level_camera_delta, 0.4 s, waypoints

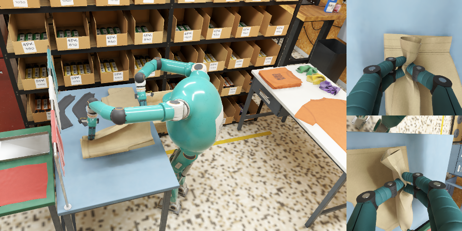R -72 1286 1502, 16 87 -46, 29 -49 -82, 0, tips 0 -9 143, 12 4 145, -12 5 145. L -391 1378 1333, -8 95 -28, -33 24 91, 0, tips 0 11 144, 12 -4 146, -12 -4 146. Base. Camera 2279, 6 65 76, 100 -10 0

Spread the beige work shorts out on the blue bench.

R490526534490500496500t500520489i500483490m500485492 L492509516490499497500t500477487i500520490m500518490 B500500500
